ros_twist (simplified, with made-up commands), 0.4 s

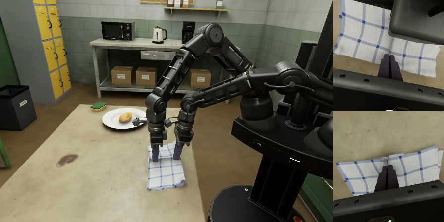R 489 -392 39, 0 0 -100, -62 -78 0, 2. L 415 -334 40, 11 -10 -99, -62 -78 0, 2. Camera 977 112 618, -66 -61 -44, -69 72 4

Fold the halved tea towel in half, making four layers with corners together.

right_twist: {linear: {x: 0.003, y: 0.002, z: -0.018}, angular: {x: 0.00, y: 0.01, z: 0.00}}
right_gripper: {position: 0.042}
left_twist: {linear: {x: 0.001, y: -0.001, z: -0.013}, angular: {x: 0.00, y: -0.02, z: 0.02}}
left_gripper: {position: 0.045}
